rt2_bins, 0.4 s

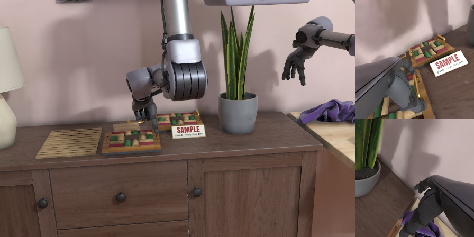R 301 -328 185, 0 1 -100, 100 0 0, 96, tips 15 -12 123, 26 105 124, 5 106 125, -16 106 122, -40 102 103. L 304 224 64, -1 -20 -98, -100 9 0, 46, tips 15 -5 124, 24 -87 126, 5 -45 63, -12 -43 55, -28 -40 51. Base. Camera -1003 505 499, 92 -26 -29, -28 -96 -3

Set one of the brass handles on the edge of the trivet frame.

0 128 128 128 128 128 128 0 128 128 128 128 128 128 128 128 128 128 128 128 128 128 128 129 128 125 126 129 132 174 128 128 128 128 128 128 128 128 128 128 128 128 128 128 128 128 128 128
